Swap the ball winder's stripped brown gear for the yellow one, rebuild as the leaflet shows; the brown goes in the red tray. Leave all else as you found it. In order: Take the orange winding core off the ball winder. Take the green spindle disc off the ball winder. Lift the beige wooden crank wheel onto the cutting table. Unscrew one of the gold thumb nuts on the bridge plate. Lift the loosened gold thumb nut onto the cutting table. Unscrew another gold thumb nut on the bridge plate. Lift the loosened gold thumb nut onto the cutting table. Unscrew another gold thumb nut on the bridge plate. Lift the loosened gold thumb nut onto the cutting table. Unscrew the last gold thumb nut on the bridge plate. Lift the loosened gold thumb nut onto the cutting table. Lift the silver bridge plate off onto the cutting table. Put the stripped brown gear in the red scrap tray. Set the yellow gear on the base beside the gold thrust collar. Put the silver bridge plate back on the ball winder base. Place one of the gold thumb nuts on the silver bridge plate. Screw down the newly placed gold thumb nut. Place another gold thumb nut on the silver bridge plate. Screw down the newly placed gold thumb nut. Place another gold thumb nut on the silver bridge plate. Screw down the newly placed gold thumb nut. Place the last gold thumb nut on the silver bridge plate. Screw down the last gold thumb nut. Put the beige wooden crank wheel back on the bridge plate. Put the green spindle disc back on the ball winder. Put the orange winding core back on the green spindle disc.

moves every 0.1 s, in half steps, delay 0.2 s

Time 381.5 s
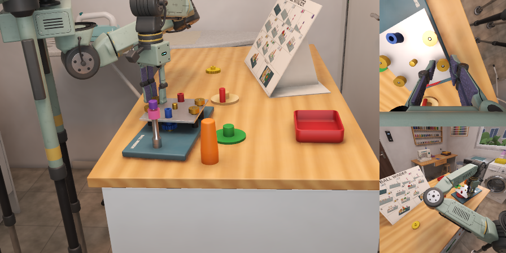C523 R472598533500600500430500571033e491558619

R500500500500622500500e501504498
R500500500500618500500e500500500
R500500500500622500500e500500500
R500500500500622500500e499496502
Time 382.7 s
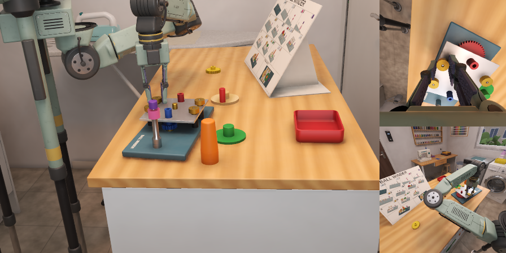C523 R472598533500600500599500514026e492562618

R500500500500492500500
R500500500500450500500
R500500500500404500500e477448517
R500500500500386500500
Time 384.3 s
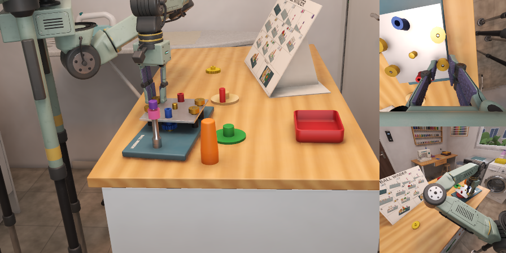C523 R473598534500600500404500530026e486549622

R500500497498378499500e503504500
R500500497498378499500e503504500
R500500497498378499500e499498502
R500500497498378499500e500500500
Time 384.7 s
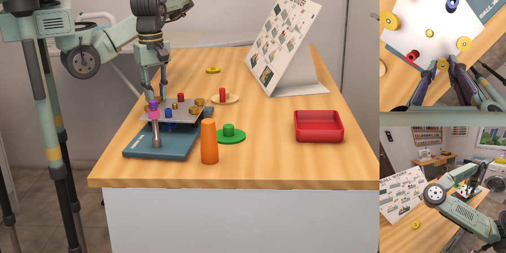C523 R472598534500600500417500445026e487549622

R500500497498380499500e503504500
R501500498500382500500e499498502
R501500498500382500500e499498502
R501500498498378499500e502504501
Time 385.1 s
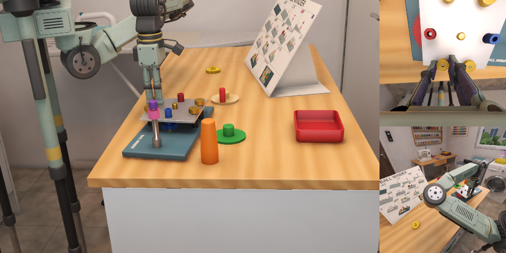C523 R472598534500600500491500400026e487549622

R501500498500388500510e497494500
R501500498500430500507
R500500500498474499500
hold
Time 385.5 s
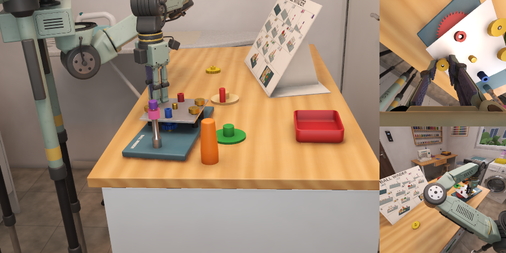C523 R472598533500600500568501426029e486548622

R500500500500508500500
R500500500500550500500
R500500500500594500500e527552487
R500500500500616500500
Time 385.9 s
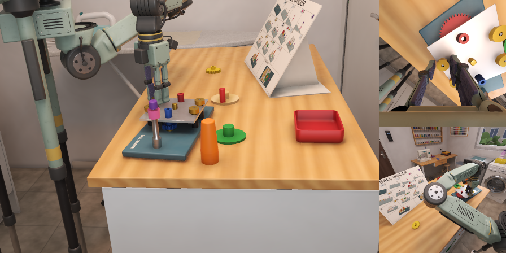C523 R472598533500600500566500425033e485547622

R501502498500620500500e518536489
R500500500501620498500e509518492
R500500500501622498500e504506495
R500500500500622500500e497494500
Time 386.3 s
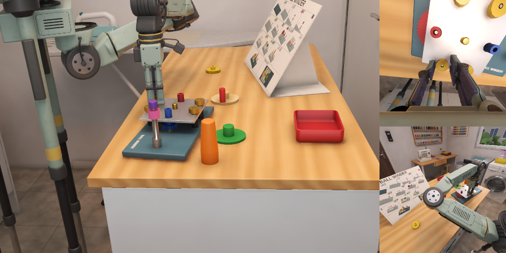C523 R472598533500600500489500401033e490557620

R500500500500620500500e499498502
R500500500500620500500e500500500
R500500500500620500500e497494500
R500500500500622500500e501504498
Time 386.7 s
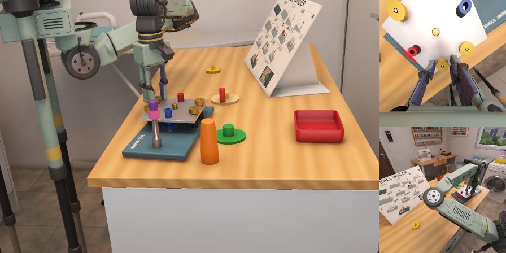C523 R472598533500600500415500447033e491557620

R500500500500622500500e503506500
R500500500500620500500e499496502
R500500500500618500500e499496502
R500500500500620500500e500500500
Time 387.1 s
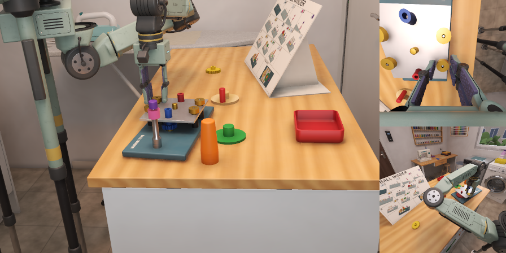C523 R472598533500600500406500533033e491558619

R500500500500622500500e499496502
R500500500500620500500e501504498
R500500500500622500500e503506497
R500500500500620500500e499498502
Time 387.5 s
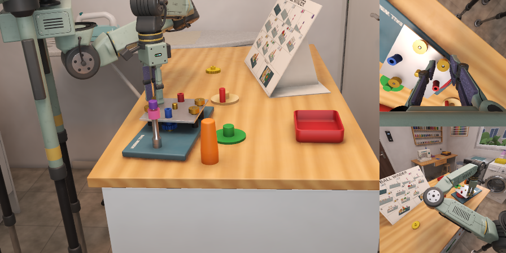C523 R472598533500600500467500594033e491557620

R500500500500622500500e499496502
R500500500500620500500e500500500
R500500500500620500500e497494503
R500500500500618500500e505512497
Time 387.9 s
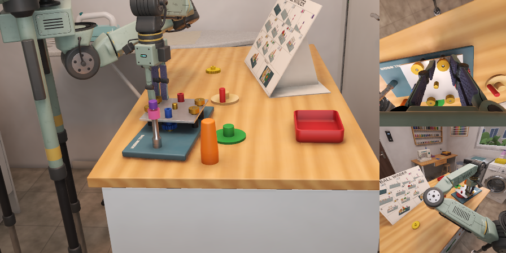C523 R472598533500600500553500585033e491557620

R500500500500612500500
R500502500500572500500
R500502500500528500500
hold
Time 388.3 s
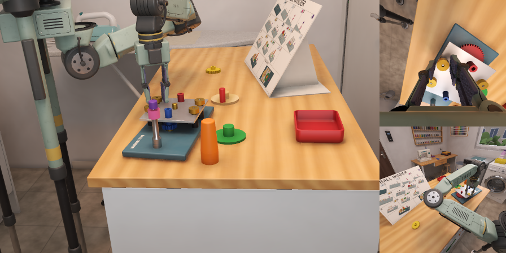C523 R472598533500600500598500519033e492561618

hold
R500500500500498500486
hold
hold
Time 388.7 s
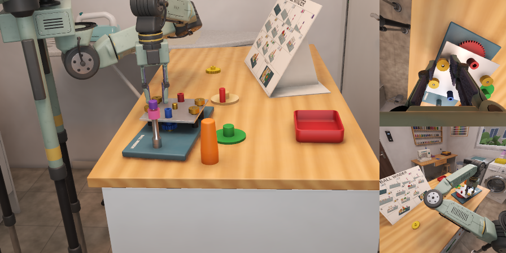C523 R472598533500600500599500514033e493563618

hold
hold
hold
R500500500500500500492
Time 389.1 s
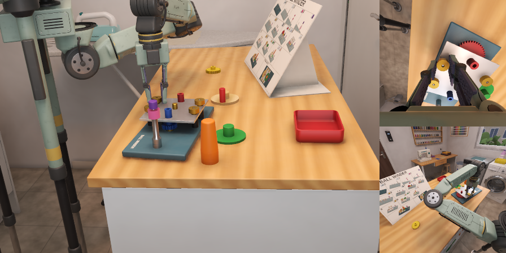C523 R472598533500600500599500514026e493563618

hold
R500500500500492500500
R500500500500450500500
R500500500500406500500e477446517
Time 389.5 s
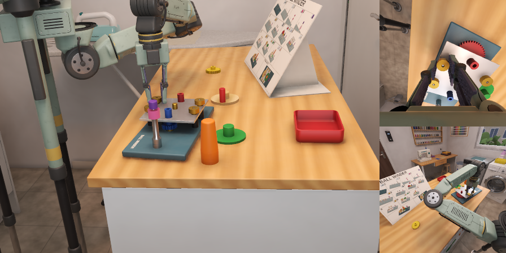C523 R472598533500600500599500515026e493563618

R500500500500384500500
R500500500500380500500
R500500500500378500500e479460509
R500500500500380500500e496492502
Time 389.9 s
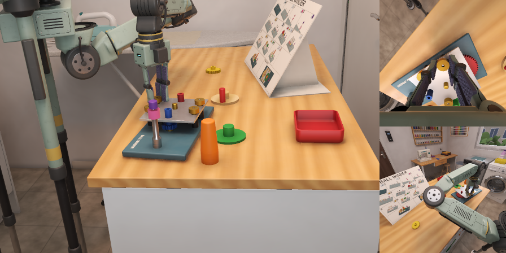C523 R472598533500600500567500574026e489554621

R500500500500380500500e501500498
R497500500500382500500e501500498
R497500500500378500500e501504498
R498500499500378500500e500500500
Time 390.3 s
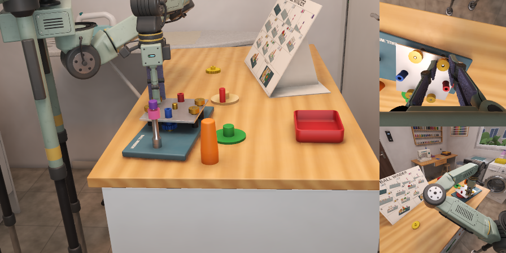C523 R473598533500600500486500599026e487549622

R498500499499378502500e497496500
R498500499499380502500e501502498
R498500499499378502500e503506500
R498500499499382502500e499498502
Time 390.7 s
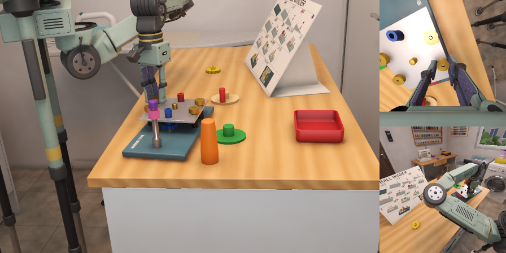C523 R473598534500600500413500550026e486549622

R497500497500380500500e500500500
R498500496500380500500e503504500
R500500497497378500500e500500500
R500500497498380499500e499498502
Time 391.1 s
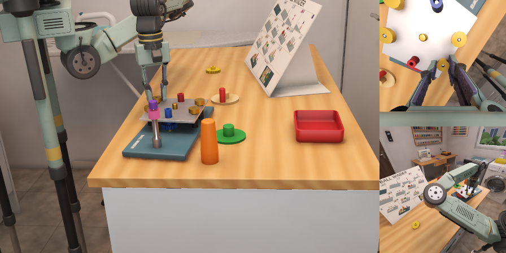C523 R472598534500600501407500464026e486548622

R500500497498378499500e501504498
R500500497498378499500e500500500
R500500497498378499500e499496502
R500500497500380500500e501500498
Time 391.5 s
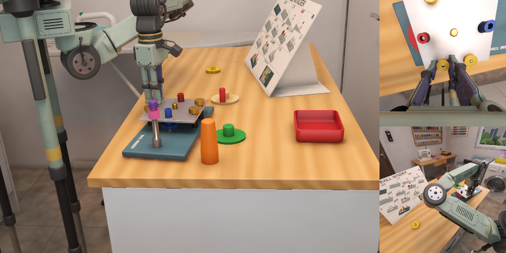C523 R472598534500600500470500405026e486549622

R501500498499380502500e500502500
R501500498498386499510e499498502
R501500498498430499507
R501500498500472500500
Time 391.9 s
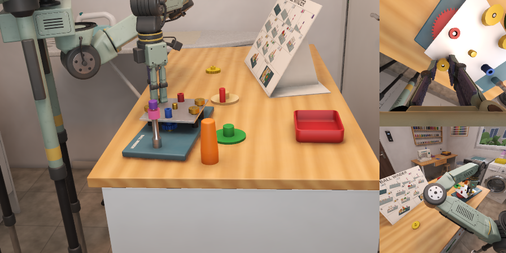C523 R472598534500600500554500416026e486548622

hold
R500500500500510500500
R500500500500550500500
R500500500500592500500e527552487
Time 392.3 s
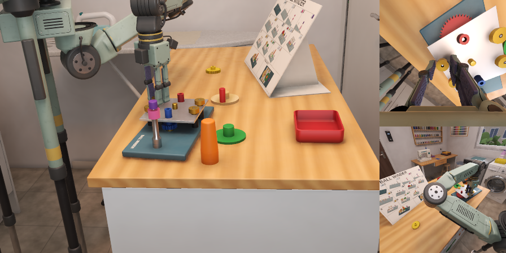C523 R472598533500600500571500429033e486547622

R500500500500616500500
R500500500500618500500e516534490
R500500500500620500500e503508497
R500500500501618498500e501502498
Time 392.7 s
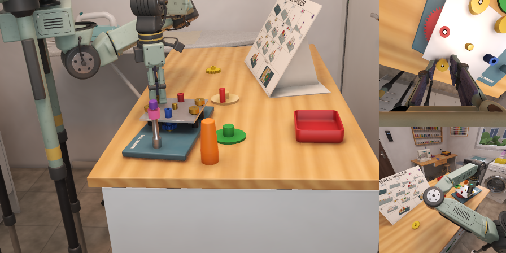C523 R472598533500600500511500401033e490556620

R500500500500616500500e499496502
R500500500500620500500e500500500
R500500500500618500500e501504498
R500500500500620500500e499498502
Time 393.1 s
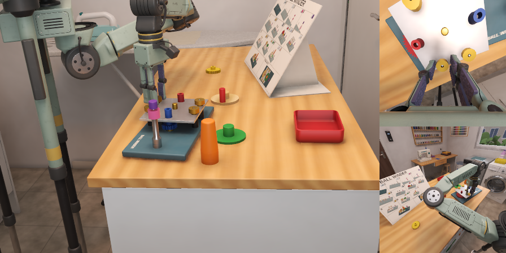C523 R472598533500600500431500427033e491557620

R500500500500618500500e497494503
R500500500500618500500e501502498
R500500500500618500500e501502498
R500500500500618500500e500500500
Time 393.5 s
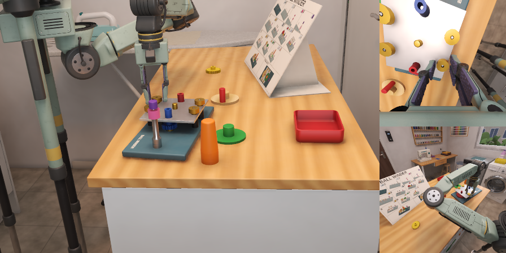C523 R472598533500600500400500508033e490557620

R500500500500618500500e500500500
R500500500500616500500e497494503
R500500500500616500500e501504498
R500500500500618500500e503506497
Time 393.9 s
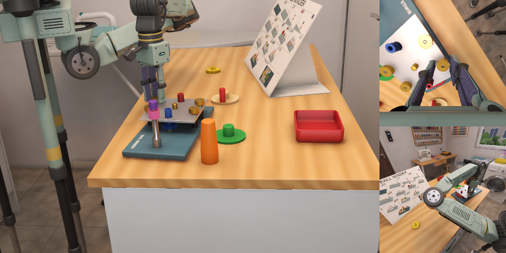C523 R472598533500600500443500582033e491557620

R500500500500620500500e499498502
R500500500500616500500e499496502
R500500500500620500500e500500500
R500500500500612500486e501504498
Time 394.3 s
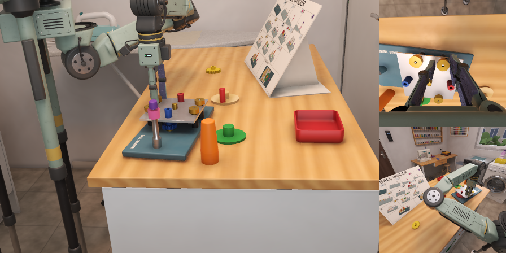C523 R472598533500600500525500597033e491557620

R500500500500572500500
R500500500500526500500e500500500
hold
hold
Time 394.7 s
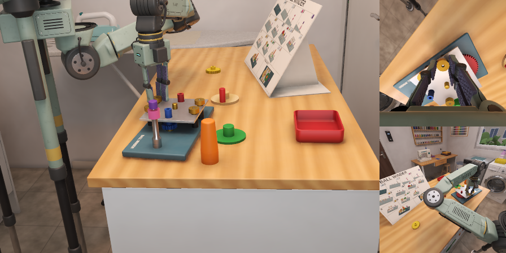C523 R472598533500600500579500562026e491558619

R500500500500500500492
R500500500500492500500
R500500500500450500500
R500500500500406500500
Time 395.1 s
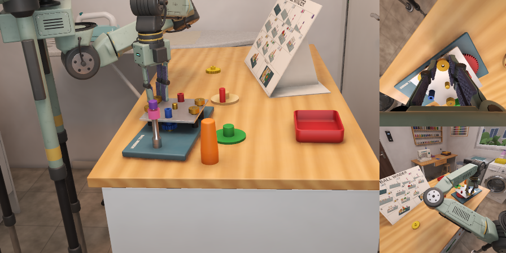C523 R472598533500600500579500562026e491558620

R500500500500384500500
R500500500500384500500e484468507
R500500500500382500500e498496499
R500500500500382500500e501500498
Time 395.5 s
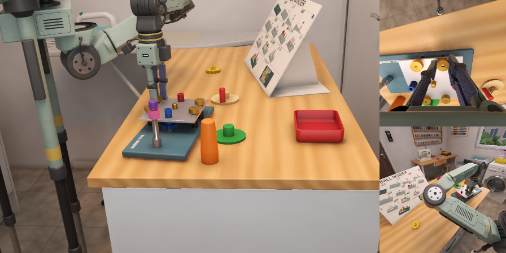C523 R472598533500600500522500597026e487550622

R500500500500380500500e497496500
R498500499500380500500e501502498
R498500499500380500500e503504500
R498500499500380500500e500496500
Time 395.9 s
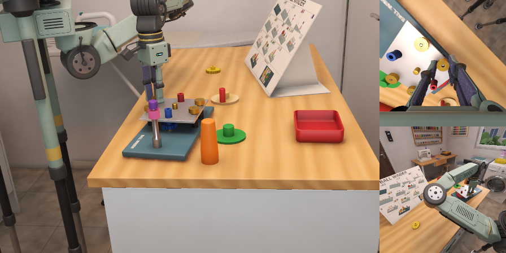C523 R473598533500600500440500580026e486548622

R498500499500380500500e500500500
R498500499500382500500e503504500
R498500499500380500500e499498502
R498500499500382500500e499498502
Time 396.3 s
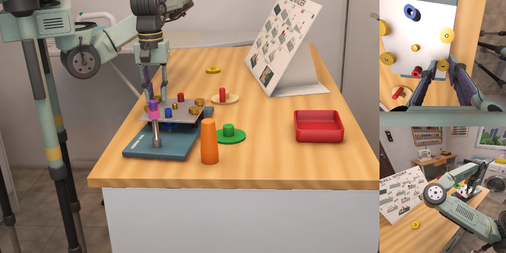C523 R473598534500600500400500504026e486548622

R498500499500380500500e503504500
R498500499500380500500e500500500
R498500499498382499500e497496503
R498500499498382499500e501504498
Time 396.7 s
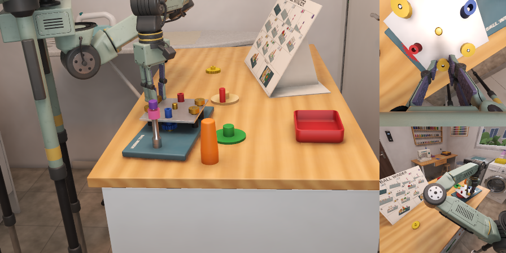C523 R473598534500600500433500426026e486549622

R500500497500382500500e504504495
R500500497499382502500e498496499
R500500497500382500500e500498500
R500500497500390500500e493488502
